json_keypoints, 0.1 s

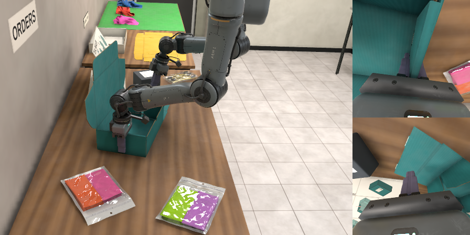R 321 -357 104, 25 7 -97, -53 84 -8, 0. L 372 87 28, 0 0 -100, 9 100 0, 13. Base. Camera 79 1286 863, 7 -87 -49, -99 -10 5
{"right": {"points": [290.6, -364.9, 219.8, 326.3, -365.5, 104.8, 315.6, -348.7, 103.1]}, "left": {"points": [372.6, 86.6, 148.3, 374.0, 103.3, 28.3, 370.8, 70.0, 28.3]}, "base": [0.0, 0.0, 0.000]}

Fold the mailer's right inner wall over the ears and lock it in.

{"right": {"points": [280.7, -358.7, 210.0, 319.7, -362.6, 96.1, 311.7, -344.0, 94.5]}, "left": {"points": [382.9, 103.8, 148.2, 384.5, 117.7, 28.2, 380.9, 90.0, 28.2]}}
